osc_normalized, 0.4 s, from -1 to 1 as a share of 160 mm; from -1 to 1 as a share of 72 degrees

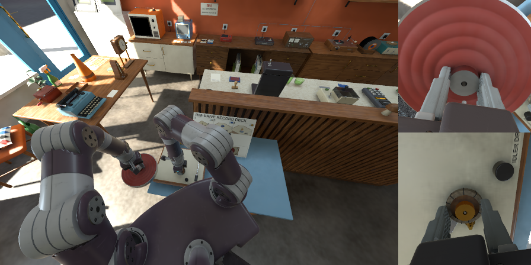R 327 -84 95, -1 0 -100, -85 53 1, 42. L 419 125 192, 0 0 -100, 0 -100 0, 38. Base. Camera 7 -36 922, 51 -29 -81, -49 -87 0

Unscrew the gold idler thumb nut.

[0.001, 0.001, -0.005, 0.000, 0.000, 0.000, 0.10, 0.000, 0.000, 0.000, 0.000, 0.000, 0.000, 0.42, 0.000, 0.000, 0.000]
